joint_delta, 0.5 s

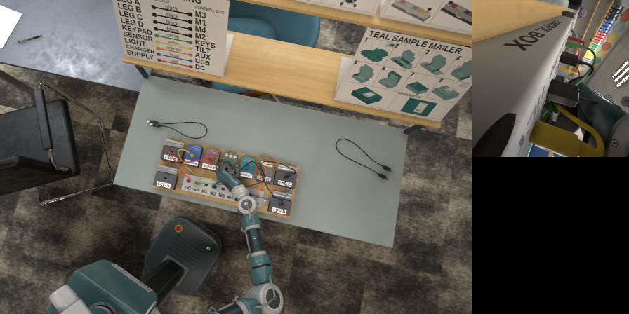R joints 37 38 -69 84 -47 18 20, 574 4 922, 83 36 -44, -38 92 3, 5, tips 14 33 106, 18 61 110, 7 45 63, -10 43 56, -22 42 50. Torso joints 846. Base. Camera 441 -127 2155, 13 10 -99, 55 -84 -1

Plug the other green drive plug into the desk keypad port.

R475492523487504510471495t506523485i506474481m500500500r500499500l500500500 T499 B500500500
